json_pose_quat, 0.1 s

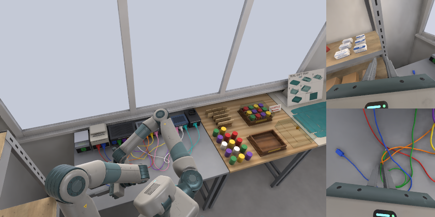R 540 -105 20, 17 10 -98, -47 -87 -17, 17. L 381 120 384, 58 68 -44, 74 -67 -6, 30. Base. Camera -119 228 1348, 45 -54 -71, -75 -66 3
{"right": {"position": [0.540, -0.105, 0.020], "rotation": [0.071, -0.964, 0.248, -0.071], "gripper": 0.017}, "left": {"position": [0.381, 0.120, 0.384], "rotation": [0.237, -0.781, -0.331, -0.475], "gripper": 0.030}, "base": [0.000, 0.000, 0.000]}

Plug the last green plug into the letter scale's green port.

{"right": {"position": [0.540, -0.104, 0.018], "rotation": [0.071, -0.963, 0.249, -0.072]}, "left": {"position": [0.381, 0.119, 0.383]}}
